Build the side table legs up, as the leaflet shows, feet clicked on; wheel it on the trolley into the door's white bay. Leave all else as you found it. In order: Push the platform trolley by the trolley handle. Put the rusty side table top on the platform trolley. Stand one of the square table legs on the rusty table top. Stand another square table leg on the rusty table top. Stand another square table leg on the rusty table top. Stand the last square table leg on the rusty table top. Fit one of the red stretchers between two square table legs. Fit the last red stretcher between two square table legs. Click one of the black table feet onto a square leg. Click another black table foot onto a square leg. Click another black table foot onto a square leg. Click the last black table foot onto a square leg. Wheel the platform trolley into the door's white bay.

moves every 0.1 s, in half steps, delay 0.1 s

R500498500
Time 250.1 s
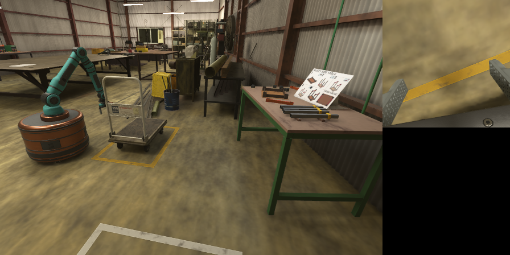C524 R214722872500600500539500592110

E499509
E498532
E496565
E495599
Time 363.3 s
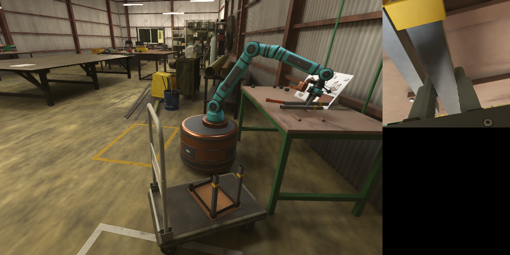C524 R712607604466594501498500400025

R407472472486500476500
R395470466483500474500
R387472464481502472500
R385474465481502472500
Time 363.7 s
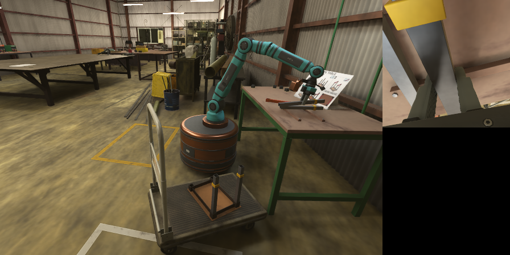C524 R695604598480598492497492400025

R383478463483502470500
R384484462485502469500
R384494463484504467500
R384502464484506465500
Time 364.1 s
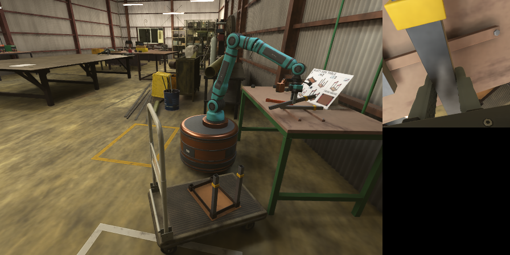C524 R677601592497599484494483402025

R385510464485506465500
R386516462487508465500
R387524463488510467500
R386528463490512469500
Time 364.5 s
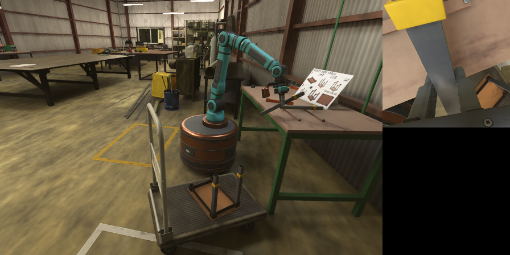C524 R657603585519595475487477404025

R386532465491512471500
R387536466493514473500
R387542467494516475500
R389546465494516477500
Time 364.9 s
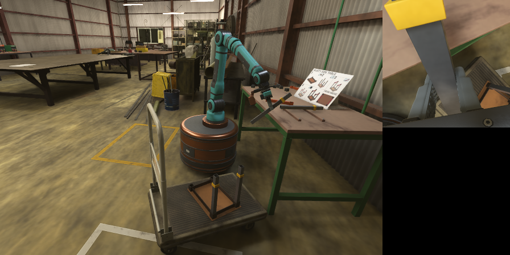C524 R636610578535588467475475406025

R389548467495516478500
R391550466497516480500
R391550467499518481500
R391552468499518483500
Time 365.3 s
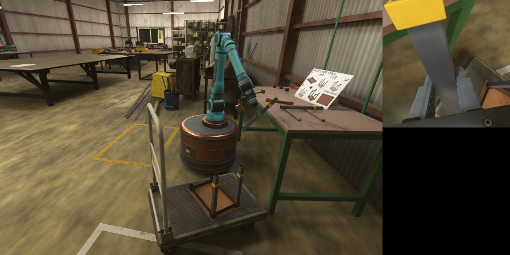C524 R613620571545580460461478411025

R390554471499516483500
R390556473499516485500
R391556470499516485500
R392556470498516485500
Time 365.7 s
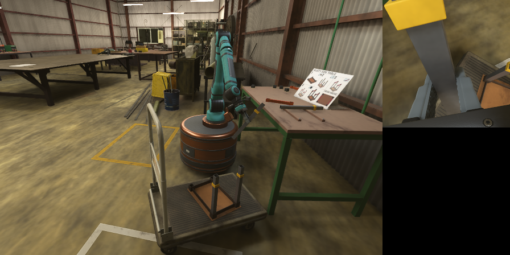C524 R596630566549575456451482415025

R392556470498516485500
R393556472497514485500
R393558472495514486500
R393560472495516486500
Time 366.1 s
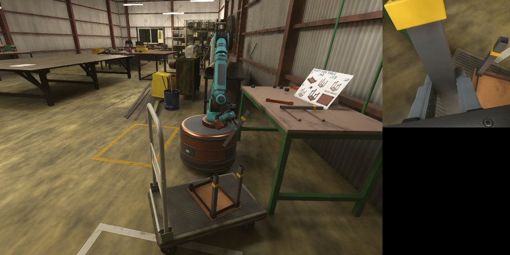C524 R574642560552569449440487421025

R394562473495516486500
R393562474496516485500
R394562473495516485500
R395562474494516487500
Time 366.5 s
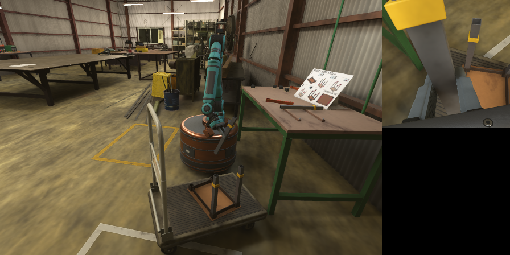C524 R557652555553563443433490426025

R396562475493516487500
R395564475493516487500
R396564474491516486500
R396566472489518485500
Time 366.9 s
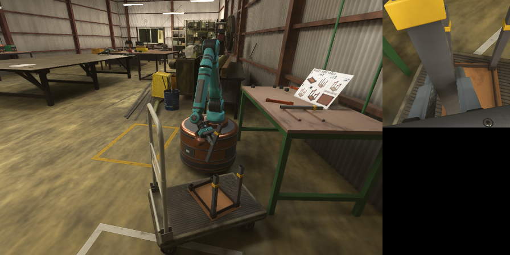C524 R537665550552556436425493434025

R397566473487518484500
R397566475487518484500
R401568476486516485500
R407572476486516485500
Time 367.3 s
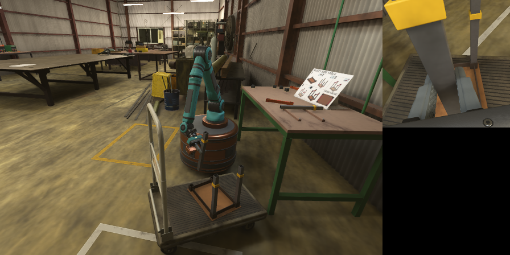C524 R518677545550546426418496443025

R426578482487514487500
R446580488490510489500
R473572495494506494500
R489556498
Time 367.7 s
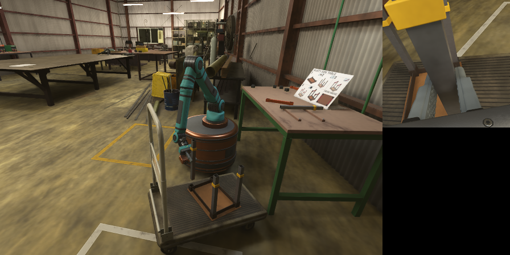C524 R502694541547535419413500450025

R500532500
hold
hold
hold
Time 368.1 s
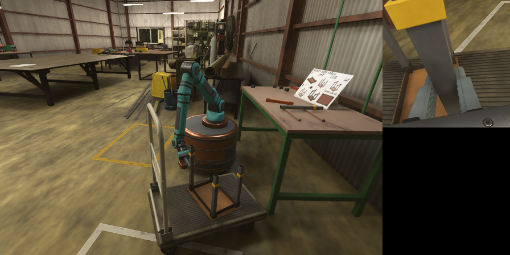C524 R502700541546534418413500451025

hold
hold
R502496501
R503496499
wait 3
R502504501
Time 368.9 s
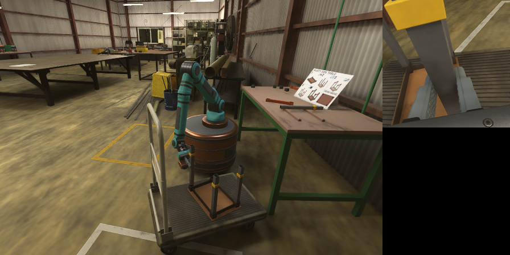C524 R502700541546534418413500451025

R502512501
R502518501
R501516503
R501512503
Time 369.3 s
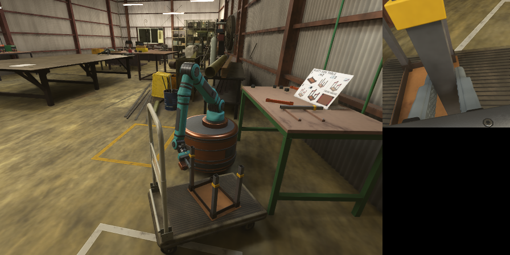C524 R502703541546534418413500451025

R502510501
R500512500
R500512500
R500506500
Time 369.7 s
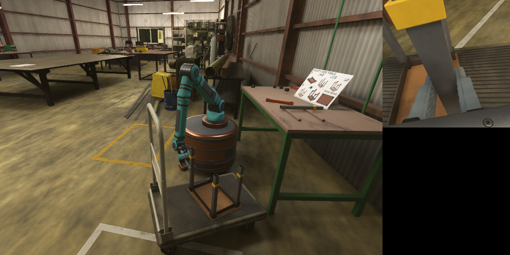C524 R502707541546534418413500451025

hold
hold
R502510501
R502526501
R502536501
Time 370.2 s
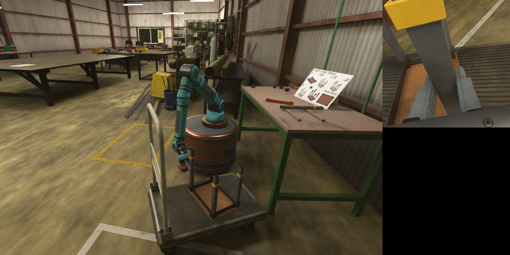C524 R502708541546534418413500451025

R501532498500500500500
R503526499
R503522499502500501500
R503520499502500501500
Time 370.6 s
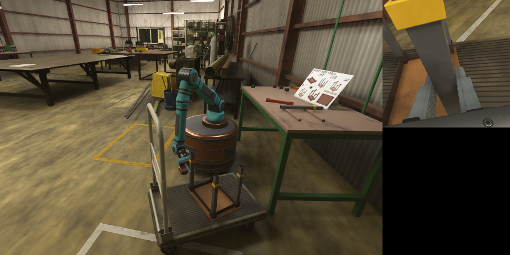C524 R502714541546535418413500451025

R504524497503500502500
R504526497
hold
hold
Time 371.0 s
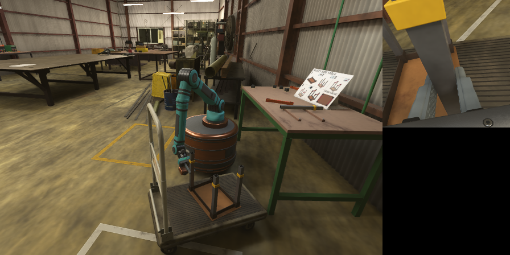C524 R502714541546535418413500451025

R504518497502500501500
R503508499500500500500
R502500501
R502494501498500499500
R502492501
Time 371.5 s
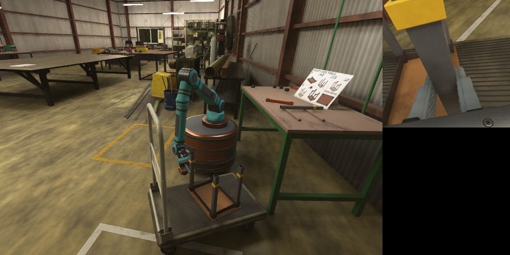C524 R502714541546535418413500451025

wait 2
R502494501498500499530
R502496501
hold
R500494504
R491488520
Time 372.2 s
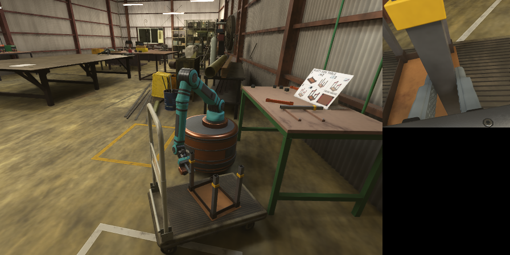C524 R502714541546535418413500451026

R479480541500500500512
R466472561
R464462576
R494448579505494503500
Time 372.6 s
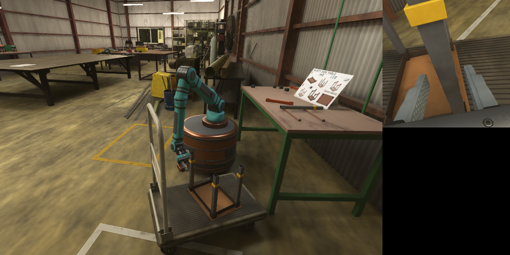C524 R497710550546535418413500451047

R532434573512490507500
R569424560517486510500
R590424549518484509500
R600424537518482509500
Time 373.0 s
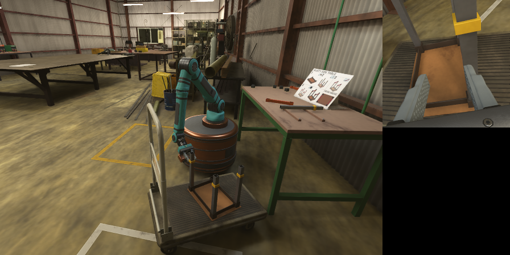C524 R506698562550544425417501445047

R604426528516482508500
R605424517514482508500
R606424511512482507500
R606422507512480507500
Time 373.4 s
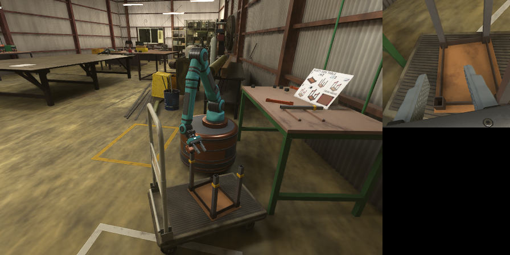C524 R525684566555553435423502436047

R606424504511482506500
R605424502509482505500
R606426503507482504500
R605424504506482506500
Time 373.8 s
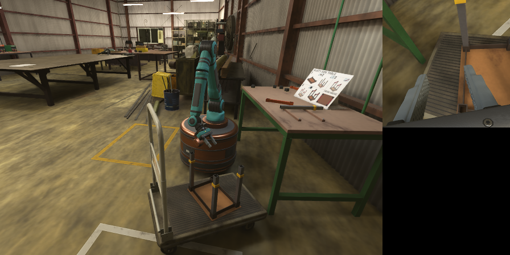C524 R542672567559559444429504429047

R605426507506484506500
R606426511505484506500
R607428513507484505500
R606428518505484503500
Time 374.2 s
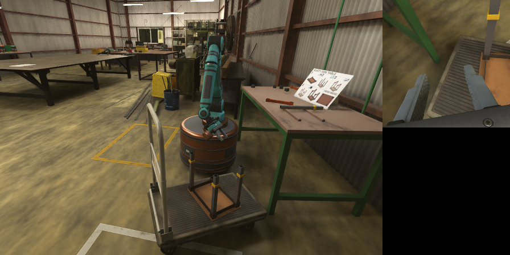C524 R561659568561563453437504423047

R605428519504486505500
R605430523504486505500
R605430525502486506500
R605432529502488506500
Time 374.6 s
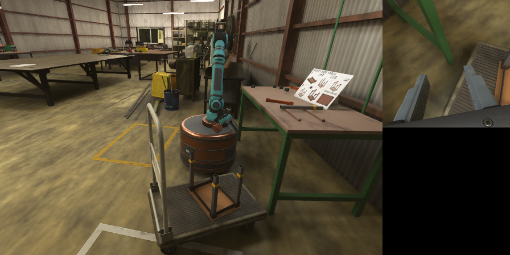C524 R581646571563567461444504418047

R605432531502488506500
R604434533503488508500
R604436534503486508500
R603438536502486508500
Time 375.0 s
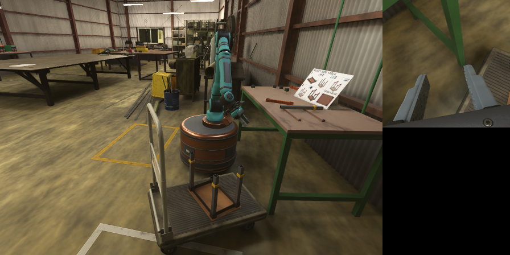C524 R601634577562571466450503414047

R604438537504486507500
R604438537505486509500
R605440538503486510500
R605442538503484512500
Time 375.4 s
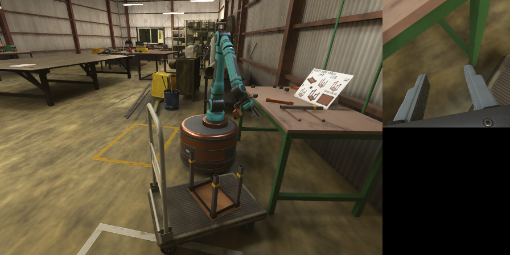C524 R620624583560575473457502410047

R606444539504484514500
R606446539505484515500
R606448539505484517500
R607450539505484519500
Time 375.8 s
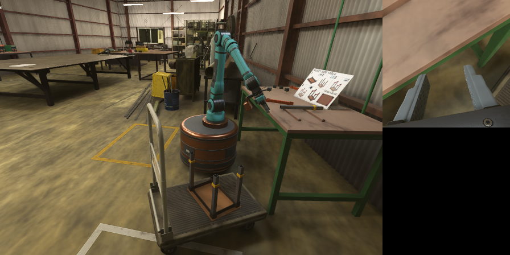C524 R643613591553582481467500406047

R607454539507484521500
R608458541508484525500
R608462541506484527500
R609468543506484531500
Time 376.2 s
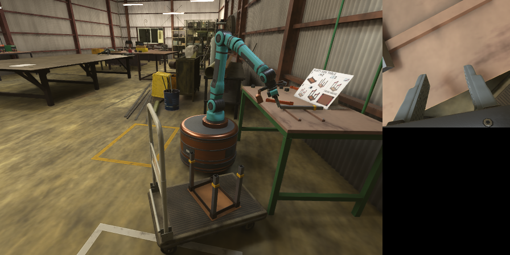C524 R663605598541591490476500403047

R607474542507486535500
R605480541507488540500
R601486539506488540500
R596492540507490539500
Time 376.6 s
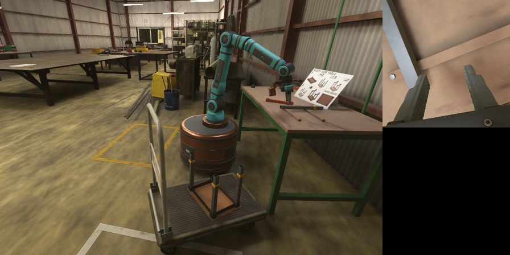C524 R680602605521598495483499401047

R591498538507490541500
R588502538506490542500
R585506538505490542500
R582510535505492542500
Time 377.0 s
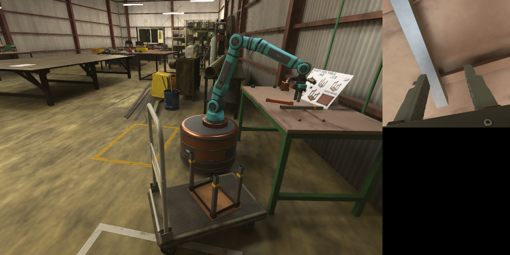C524 R700602612491600500491499400047

R578512535506492540500
R565512529505494534500
R548510523504496526500
R525504515501498516500
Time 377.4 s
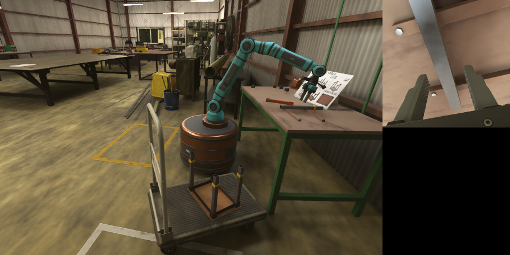C524 R711604617471596501495500400047

hold
hold
hold
hold
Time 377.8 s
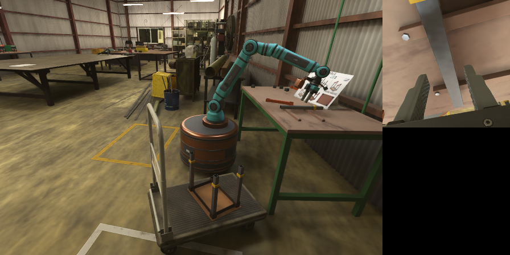C524 R714605618466594501495500400047

R500498502
hold
R498498502
hold
hold
R498496502
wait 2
R498522502
R498544502
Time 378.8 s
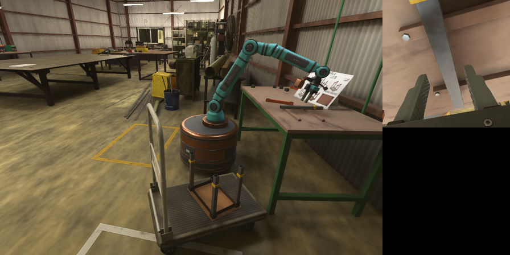C524 R714605618466594501495500400047

R498554502
R500544502
R498532502
R498528502
